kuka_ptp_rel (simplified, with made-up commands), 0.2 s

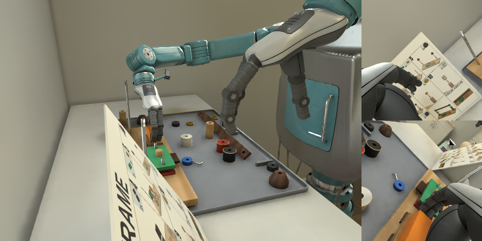R joints 89 30 -75 71 107 -70 -57, 589 -108 71, 3 1 -100, -2 100 1, 72, tips 15 3 125, 21 90 125, 4 90 125. L joints 130 70 -93 119 82 -82 50, 502 306 257, 0 0 -100, -100 0 0, 96, tips 15 12 123, 21 -106 124, 4 -106 125. Torso joints 211. Base. Camera 709 595 384, -26 -89 -37, -96 28 -1

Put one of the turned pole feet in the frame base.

R: PTP_REL {A1 0.09, A2 0.00, A3 0.03, A4 0.02, A5 0.03, A6 -0.08, A7 0.06}
R: GRIP(74.3)
